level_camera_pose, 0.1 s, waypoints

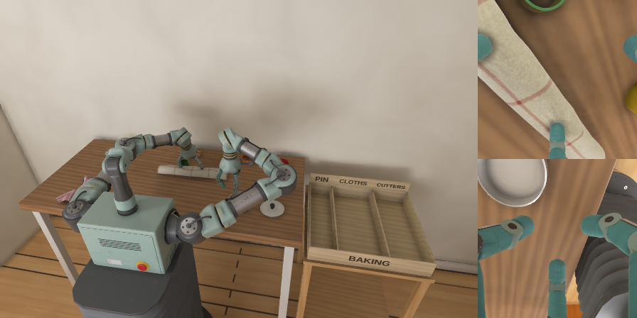R -52 839 1055, 0 100 -1, -51 -1 -86, 49, tips 0 -32 146, 28 16 147, -28 16 146. L -283 957 1424, 7 91 40, 16 -40 90, 125, tips 0 70 146, 61 -35 147, -61 -35 146. Base. Camera 1880, -1 55 83, 100 2 0
R487710514500600499449499414049t500500500i500500500m500500500 L429739606507591540516460590125t500500500i500500500m500500500 B500500500

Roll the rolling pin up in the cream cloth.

R487710514500600500449500414049 L430740611506592540516460590124i499500500
